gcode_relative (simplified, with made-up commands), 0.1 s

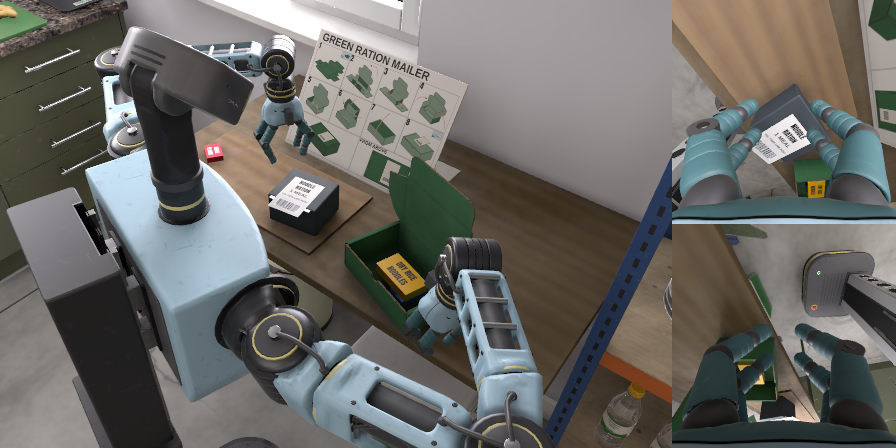R 359 -201 987, 1 21 -98, -100 4 0, 23, tips 19 -20 131, 19 19 131, -19 19 131, -19 -20 131. L 404 356 1009, 1 -1 -100, 99 -17 1, 53, tips 19 35 131, 19 -34 131, -19 -34 131, -19 35 131. Base. Camera -134 -633 1815, 42 61 -68, 83 -56 1

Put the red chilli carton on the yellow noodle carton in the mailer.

T1 G91 G1 X0.1 Y0.3 Z0.0 A0.0 B0.0 C0.0 S23.1
T2 G91 G1 X-6.5 Y22.9 Z-1.3 A-0.1 B0.1 C-0.7 S53.2
